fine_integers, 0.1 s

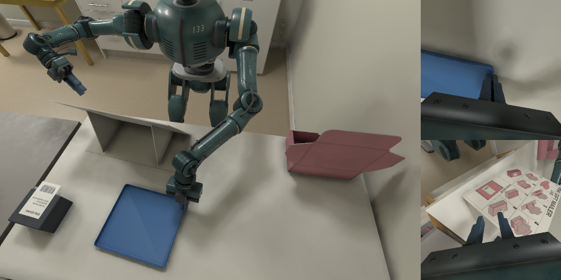R 332 -392 179, 31 64 -70, 11 71 69, 30. L 674 107 19, 37 -4 -93, 9 100 -1, 3. Base. Camera 843 241 738, -54 -11 -83, -18 98 -1
33220,-39230,17908,3159,26698,10590,3011,67401,10685,1903,1165,27623,-345,256,0,0,0

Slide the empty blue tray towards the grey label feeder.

33218,-39235,17912,3160,26695,10604,3011,67819,8067,1901,1216,27573,-386,10,-7,10,0
